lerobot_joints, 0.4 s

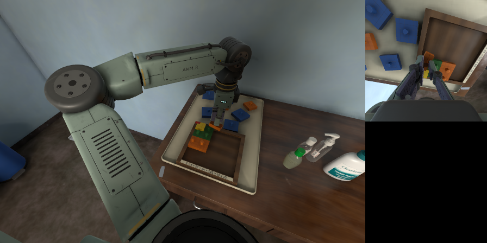R joints -65 108 81 113 -110 -91 30, 658 42 97, 0 0 -100, -98 -18 0, 11. Torso joints 567. Base. Camera 231 27 517, 65 23 -73, 34 -94 0
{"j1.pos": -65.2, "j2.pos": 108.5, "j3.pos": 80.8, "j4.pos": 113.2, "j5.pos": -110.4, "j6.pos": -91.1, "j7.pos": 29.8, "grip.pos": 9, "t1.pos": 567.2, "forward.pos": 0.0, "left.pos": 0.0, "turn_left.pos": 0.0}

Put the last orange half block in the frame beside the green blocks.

{"j1.pos": -63.2, "j2.pos": 108.8, "j3.pos": 81.8, "j4.pos": 114.1, "j5.pos": -110.4, "j6.pos": -89.3, "j7.pos": 14.6, "grip.pos": 6, "t1.pos": 567.2, "forward.pos": 0.0, "left.pos": -0.1, "turn_left.pos": 0.0}
